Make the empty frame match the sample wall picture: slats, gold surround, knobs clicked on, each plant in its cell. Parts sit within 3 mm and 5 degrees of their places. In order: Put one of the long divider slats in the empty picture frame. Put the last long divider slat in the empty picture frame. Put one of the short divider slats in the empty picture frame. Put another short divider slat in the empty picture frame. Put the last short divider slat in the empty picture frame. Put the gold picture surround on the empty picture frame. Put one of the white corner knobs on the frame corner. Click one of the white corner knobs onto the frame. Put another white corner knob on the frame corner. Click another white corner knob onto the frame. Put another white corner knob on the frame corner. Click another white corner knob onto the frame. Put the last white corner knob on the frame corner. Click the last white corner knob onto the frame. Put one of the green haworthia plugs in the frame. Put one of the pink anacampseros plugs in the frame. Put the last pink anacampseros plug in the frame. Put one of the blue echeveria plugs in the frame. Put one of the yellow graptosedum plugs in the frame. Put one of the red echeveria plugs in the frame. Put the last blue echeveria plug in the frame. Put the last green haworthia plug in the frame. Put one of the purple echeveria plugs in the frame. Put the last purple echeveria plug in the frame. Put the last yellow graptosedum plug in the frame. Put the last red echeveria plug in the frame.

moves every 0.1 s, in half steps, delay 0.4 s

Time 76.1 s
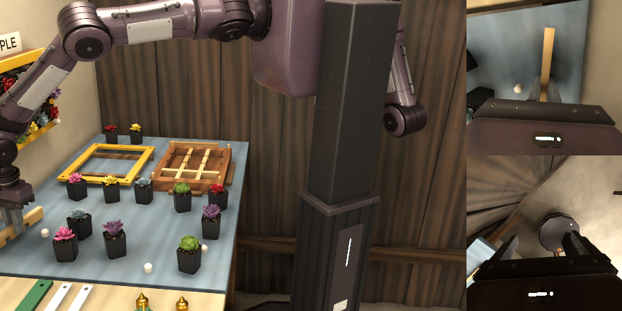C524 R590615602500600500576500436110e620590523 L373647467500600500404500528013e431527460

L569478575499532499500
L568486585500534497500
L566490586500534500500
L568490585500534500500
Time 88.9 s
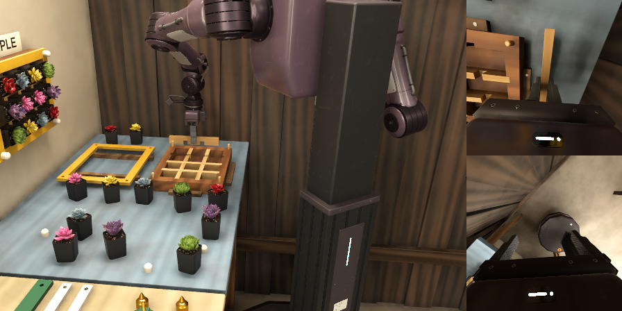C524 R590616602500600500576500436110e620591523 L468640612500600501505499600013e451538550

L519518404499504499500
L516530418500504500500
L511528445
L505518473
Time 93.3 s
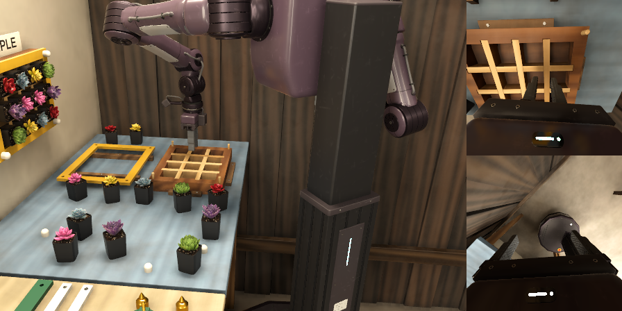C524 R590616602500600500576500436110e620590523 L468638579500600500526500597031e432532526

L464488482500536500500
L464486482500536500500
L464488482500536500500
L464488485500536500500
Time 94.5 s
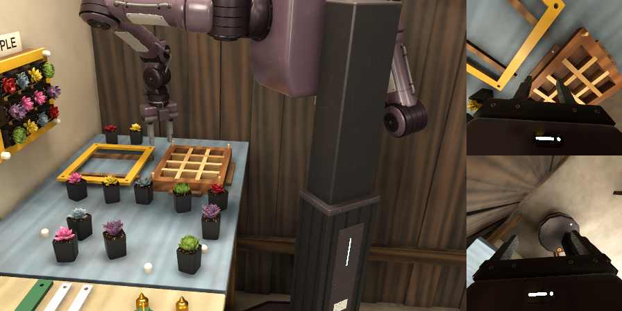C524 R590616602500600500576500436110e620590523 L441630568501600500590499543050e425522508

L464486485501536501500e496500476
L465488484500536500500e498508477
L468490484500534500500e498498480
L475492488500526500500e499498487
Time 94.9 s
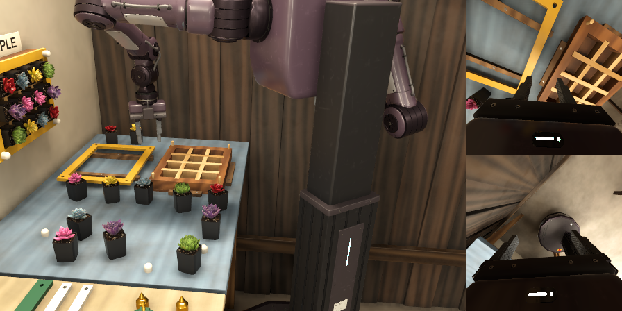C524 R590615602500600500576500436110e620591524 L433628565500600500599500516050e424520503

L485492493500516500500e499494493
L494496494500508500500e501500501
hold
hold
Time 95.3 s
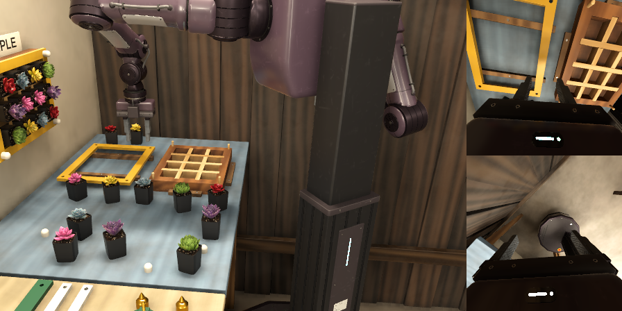C524 R590615602500600500576500436110e620591523 L427626563500600500600500495050e424521498

L503496500
hold
hold
hold
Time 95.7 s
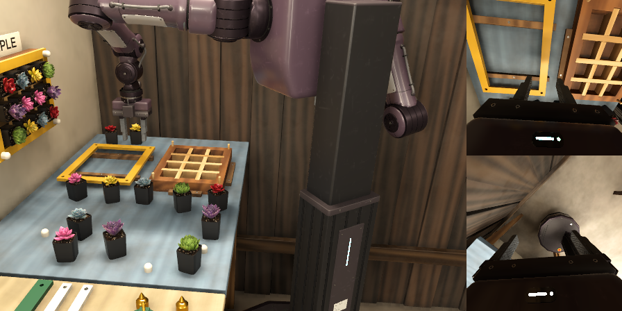C524 R590615602500600500576500436110e620591523 L426626562500600500600500491050e424520497

L506498500
hold
hold
hold
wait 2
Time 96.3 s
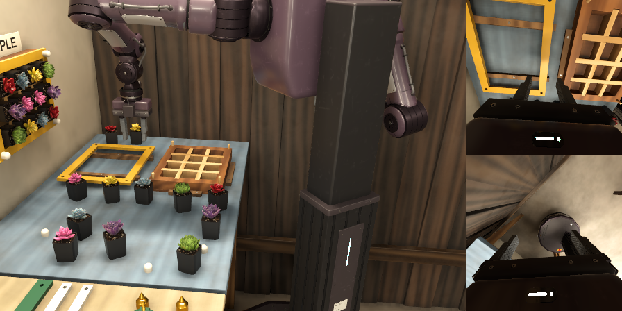C524 R590615602500600500576500436110e620591523 L426626562500600500600500491050e424520497

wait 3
L503504506
L503514511
L504534521
L504552530
L504562527
L504564518
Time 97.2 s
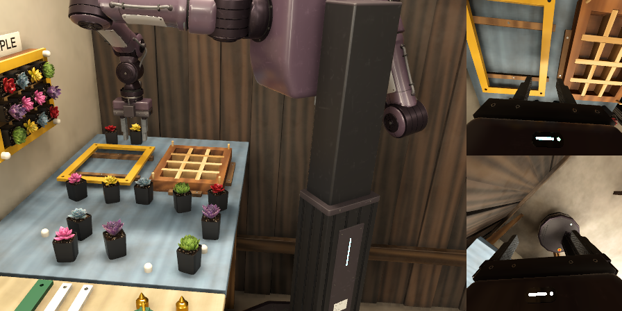C524 R590615602500600500576500436110e620591523 L426627563500600500600500491050e424521499

L503546509
L501524501
L501508499
hold
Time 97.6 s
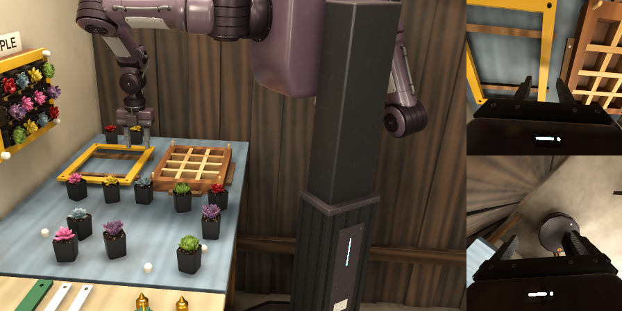C524 R590616602500600500576500436110e620591523 L426641569501600500600499491050e425527509

hold
hold
L503504500
L501510499
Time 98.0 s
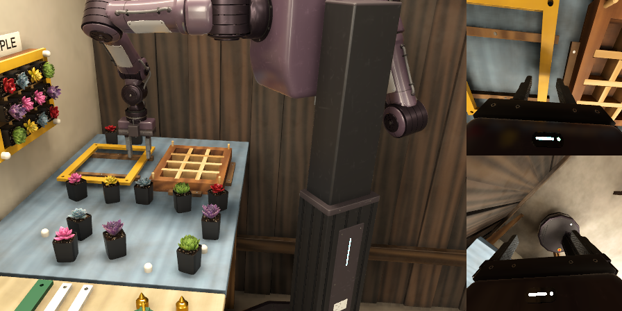C524 R590615602500600500576500436110e620591523 L426644570500600500600500491050e426529511

L501522499
L503530500
L501524499
L501514499
hold
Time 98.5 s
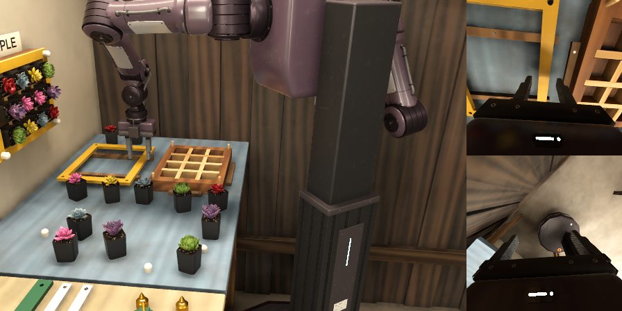C524 R590615602500600500576500436110e620591523 L426646570500600500600500491050e426530512

hold
L501498499500500500460
L501498499499500501460
L503498500499500501460
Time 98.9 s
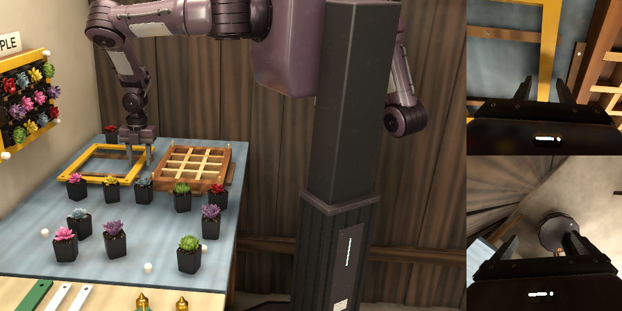C524 R590615602500600500576500436110e620591523 L426651570500600500600500491050e427533513

hold
hold
L501498499500500500461
hold
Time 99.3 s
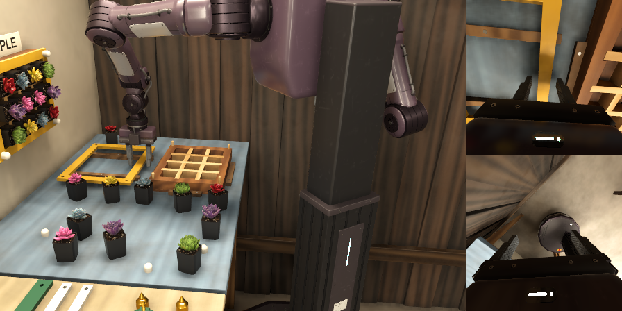C524 R590615602500600500576500436110e620591523 L426651570500600499600500491050e427533514

hold
hold
hold
hold
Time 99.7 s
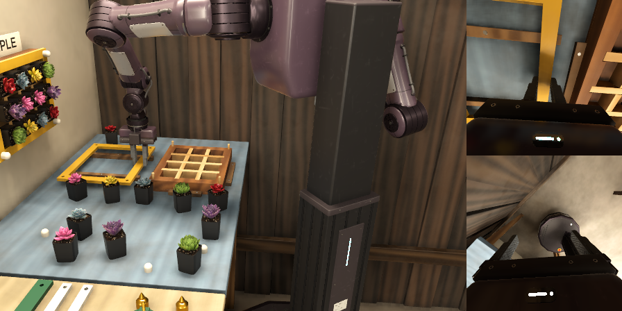C524 R590615602500600500576500436110e620591523 L426651570500600499600500491024e427533514

hold
L501488499
L504474499
L516450499
L531432495501500501500e492464480
L558438494
L581458492
L596478491
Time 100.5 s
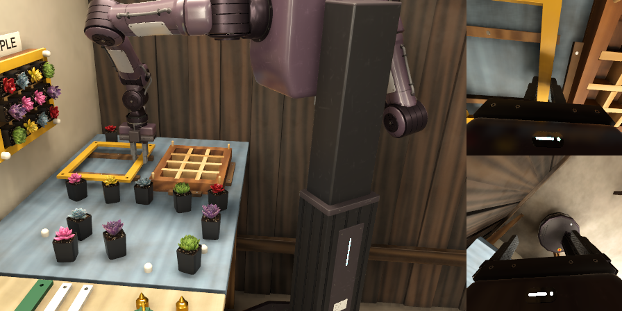C524 R590615602500600500576500436110e620591523 L429644570500600500600500491024e426530511

L603490492
L606496492
L605496491
L605496491e515508547
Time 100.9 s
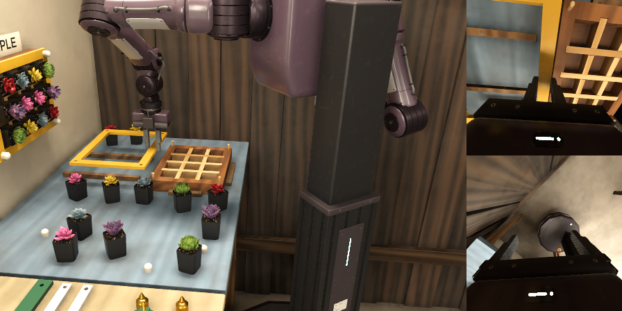C524 R590615602500600500576500436110e620590523 L444636568500600500600500491024e425526509

L603496489e519506554
L603498489
L603500489
L598504492
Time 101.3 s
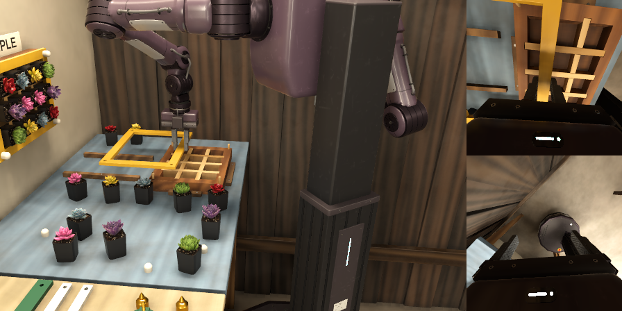C524 R590615602500600500576500436110e620590523 L467636566500600500600500492024e428528517

L585508493500502500500
L558510494
L531508495
L510504496
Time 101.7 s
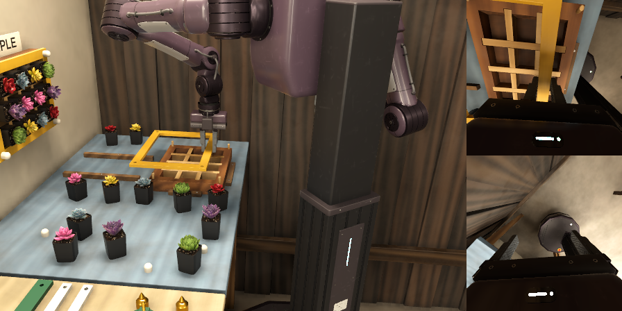C524 R590616602500600500576500436110e620590523 L492636564500600500600500491024e434532531

hold
hold
hold
hold
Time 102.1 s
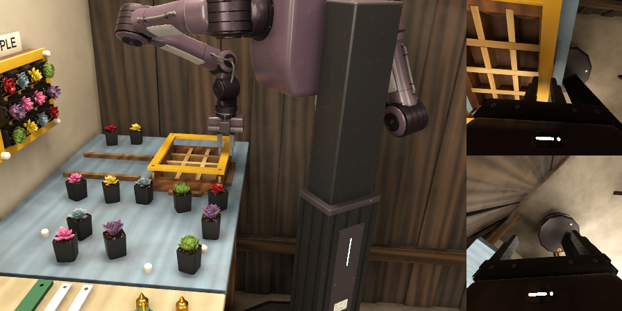C524 R590616602500600500576500436110e620590523 L498638564500600500600500491024e438535536

hold
L499498499
hold
L499500499
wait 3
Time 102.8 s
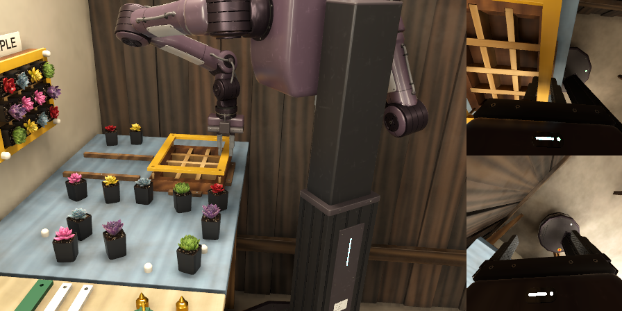C524 R590616602500600500576500436110e620590523 L498638564500600500600500491024e438535536

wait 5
L500500497
L500504497
L499510499
L499514499501498501500
L500516497
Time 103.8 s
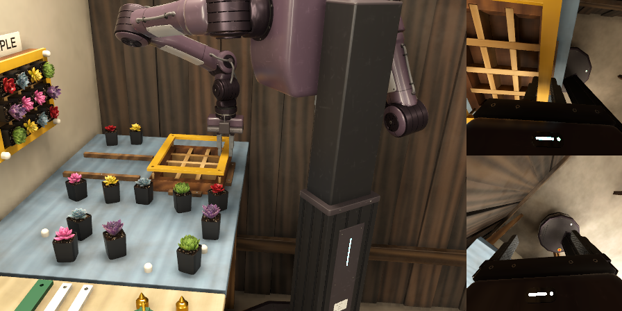C524 R590616602500600500576500436110e620590523 L497638564500600500600500491024e438535536

L500518497
L500520497
L501520499
L501512499
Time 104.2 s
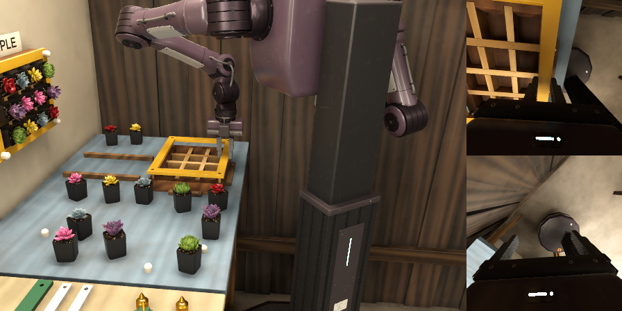C524 R590616602500600500576500436110e620590523 L497642564500600500600500491024e438537536

L500506497
hold
hold
L499502499500500500514
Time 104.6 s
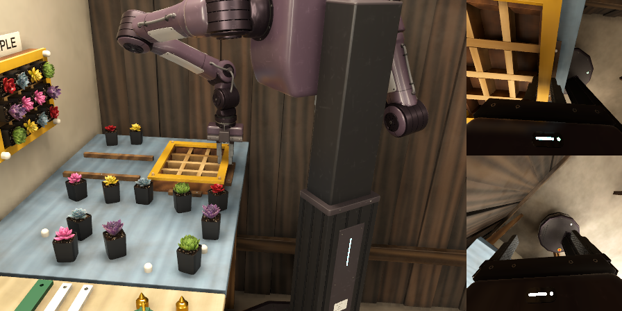C524 R590616602500600500576500436110e620590523 L497646564500600500600500491024e439540536

hold
hold
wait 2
L501500499
L501496499
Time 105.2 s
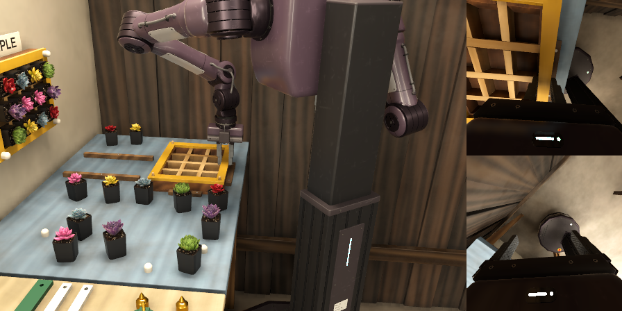C524 R590616602500600500576500436110e620590523 L497646564500600499600500491028e439540536

L500488497
L497476494
L488454484500502500500e481466485
L475438471500504500494e471456470
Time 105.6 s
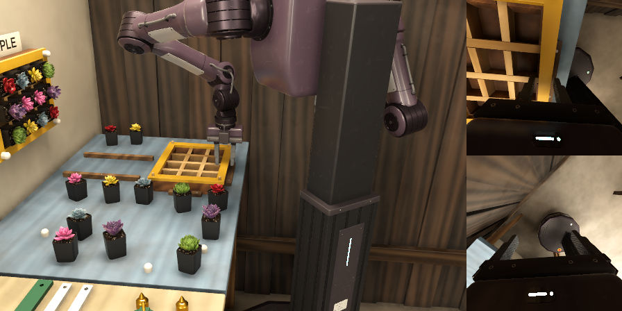C524 R590616602500600500576500436110e620590523 L497646564500600499600500491038e439540536

L457442452500506500500e457456441
L443454438500508500500e455462418
L438468432500510500500e457470403
L443478435500508500500e464476402
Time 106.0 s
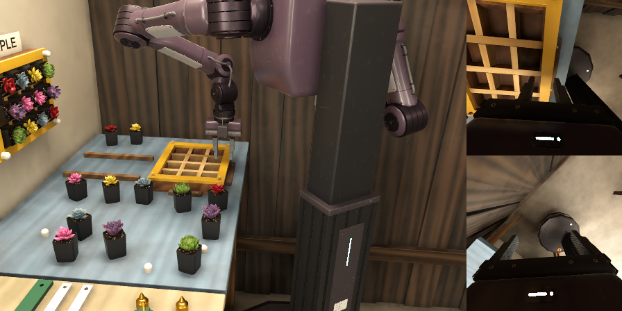C524 R590616602500600500576500436110e620590523 L493635560500600500599500489038e435533532

L461486457500506500500
L481492477
L493496490
hold
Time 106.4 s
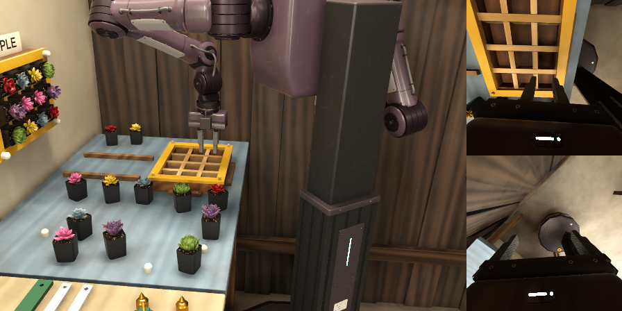C524 R590616602500600500576500436110e620591523 L481629547500600500599500484032e426526512

hold
L501500499
B499500501
B493497509
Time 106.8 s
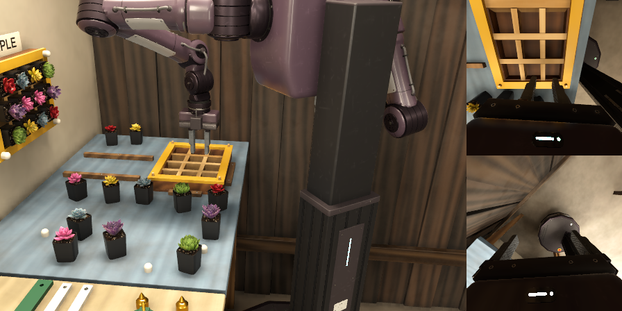C524 R590616602500600500576500436110e620591524 L478628544500600500598500482032e425525506

B483490524
B471483540
B461478553
B454474562
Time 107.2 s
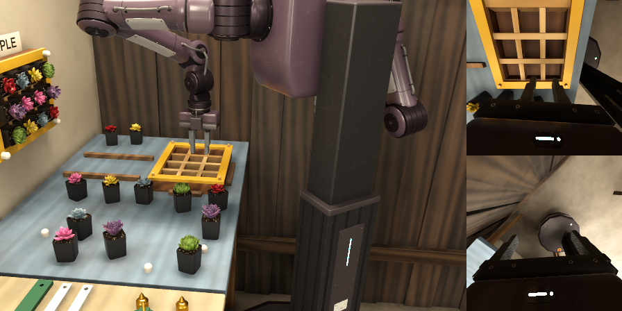C524 R589616602500600500577500436110e621591523 L479628543500600500599500483032e425525504

B452472566
B453473565
B458475559
B466480548
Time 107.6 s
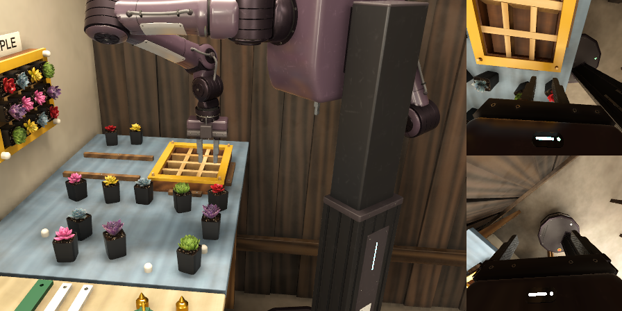C524 R591615596500600501586500449110e634590523 L490628520500600500600500499032e443525475

B476486535
B487493519
hold
hold
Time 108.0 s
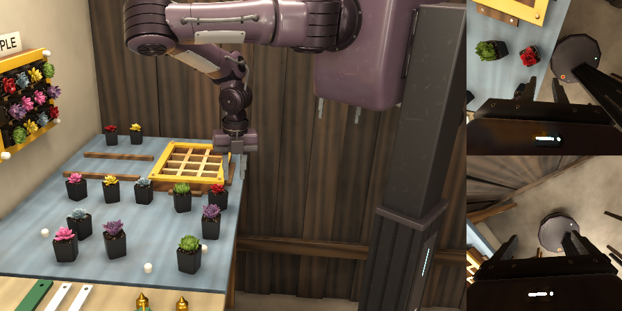C524 R593615590500600501594500465110e648591527 L508628498500600500599500517032e470525444

hold
hold
hold
hold
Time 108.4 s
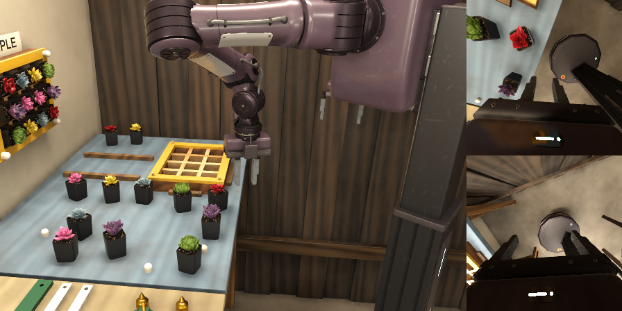C524 R593616590500600500595500469110e650591528 L511628494500600500598500520032e475525439

hold
hold
hold
L496500490500502500500
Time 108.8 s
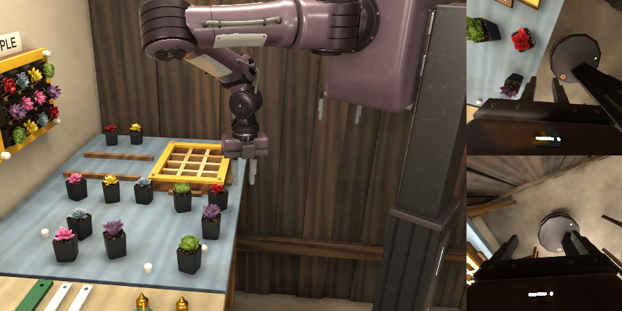C524 R593615589500600501595500468110e650591528 L511628494500600500598500520032e475525439

L491500479500504500500
L475500457500510500500
L460502436500514500500e536504399
L451504423501516501500e553504382
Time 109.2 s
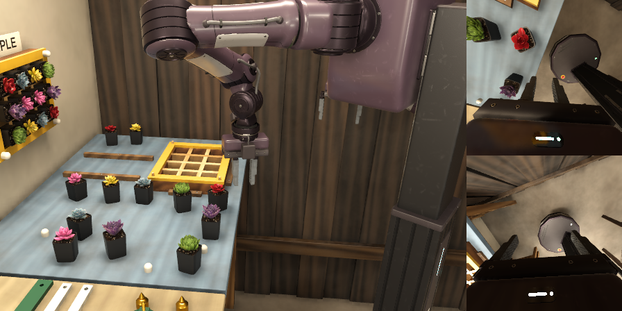C524 R593616590500600500595500468110e650591528 L510628494500600500598500519032e475525438

L448504417501518501500e566500387
L447504418500520500500
L449506421500520500500
L455516430500518500500
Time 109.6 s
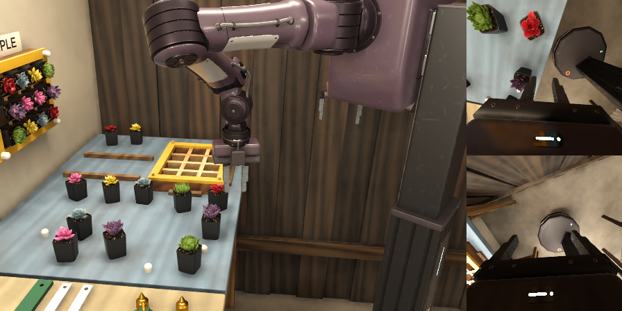C524 R593616589500600500595500468110e650591528 L502629481500600500599500510032e483526418

L462532440499514501500
R503500500 L475554460499510501500
L490566481
L497552494
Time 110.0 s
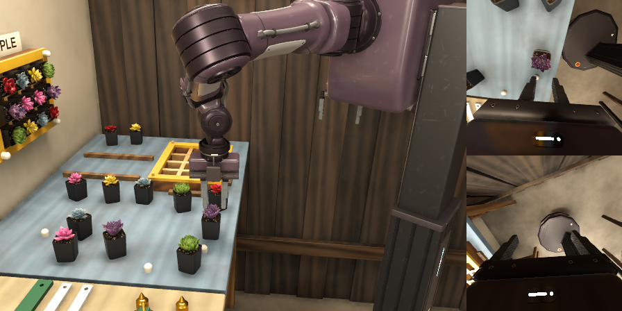C524 R593615589500600501595500468110e650591528 L490631463500600501600500496032e498526399

L500528500
L504510502
hold
hold
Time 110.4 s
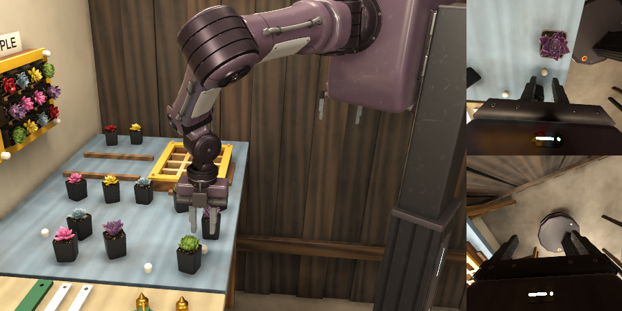C524 R592615589500600501595500469110e650591528 L486644458500600500600500491032e496527401

hold
hold
hold
hold
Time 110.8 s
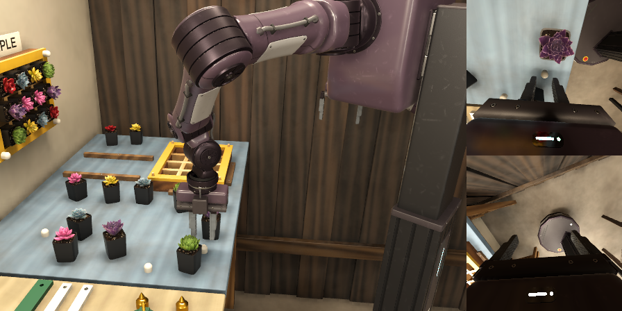C524 R593615589500600501595500468110e650591528 L487645458500600500600500491032e495527401

L504498502
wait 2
L501498501
hold
L503502500
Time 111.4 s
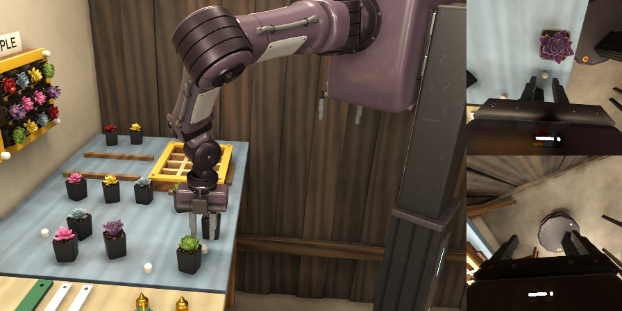C524 R593615589500600501595500468110e650591528 L487645458500600500600500491032e495527401

L503508500
L503522500
L504540502e483514522
L504542502e484520521
L503528500
L501512501
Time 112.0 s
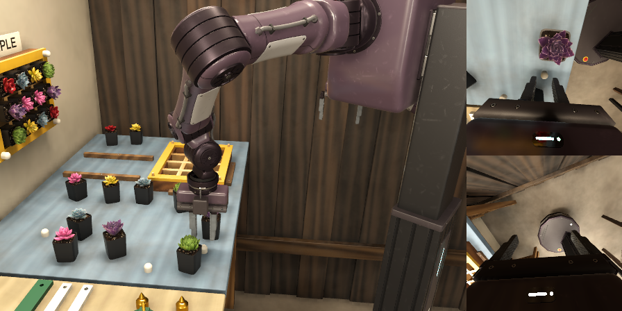C524 R593615589500600501595500468110e650591528 L487647458500600500600500492032e494528403

hold
hold
L501498499500500500468
L501500499
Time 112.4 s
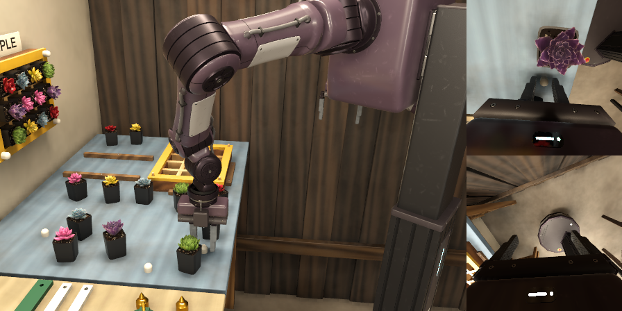C524 R593615589500600501595500468110e650591528 L487655458500600500600500492032e491531406

hold
hold
hold
hold
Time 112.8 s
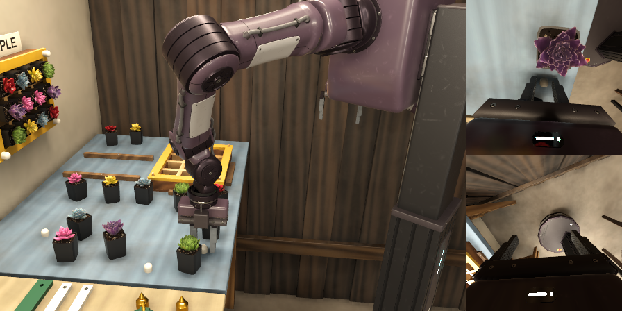C524 R593615589500600501595500468110e650591528 L487655458500600500600500492032e491531406

hold
hold
hold
hold
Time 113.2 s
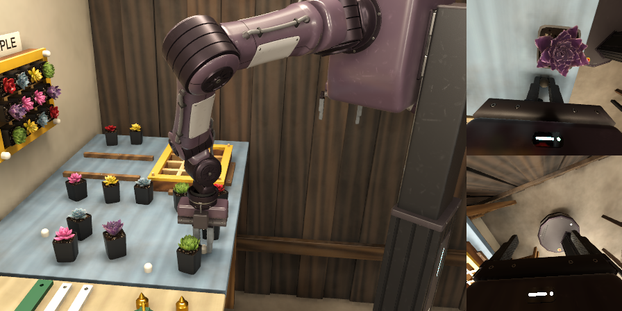C524 R593615589500600501595500468110e650591528 L487655458500600500600500492017e491531407

L503488500
L503472500
L503442503
L501416507
L505406517
L506408533
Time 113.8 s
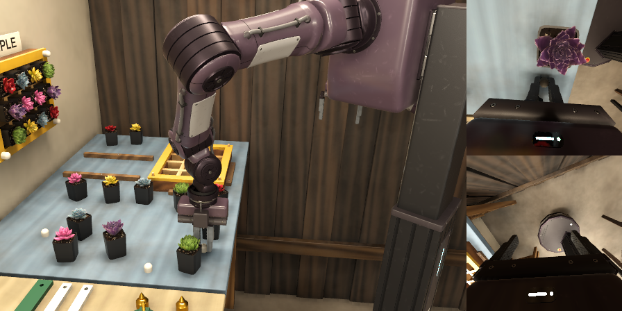C524 R593615589500600501595500468110e650591528 L487652458500600500600500492017e492530405

L507424557
L508446581
L511474598
L512496605
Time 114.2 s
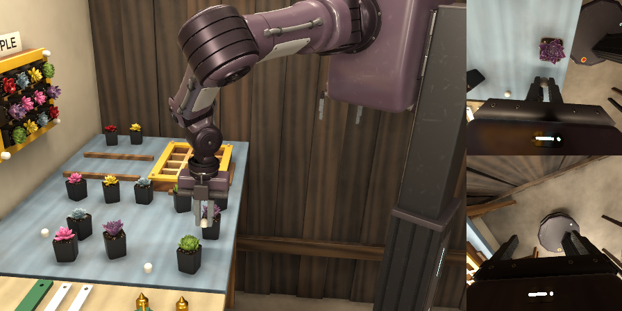C524 R593615589500600501595500468110e650591528 L488631464500600500600500492017e498526399

L515510605e434512610
L515514605
L512516605
L512516605
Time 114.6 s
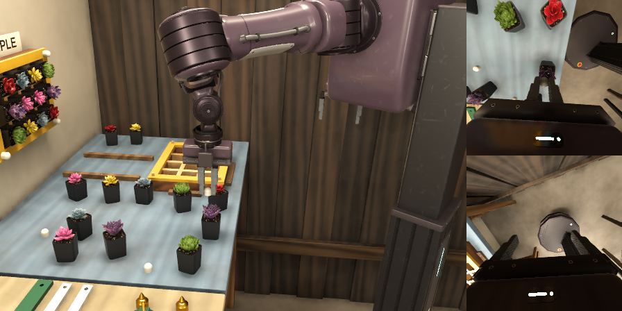C524 R592615589500600501595500468110e650591528 L489626482500600500600500492017e484529415

L512516605
L512520602
L512524596
L510524585
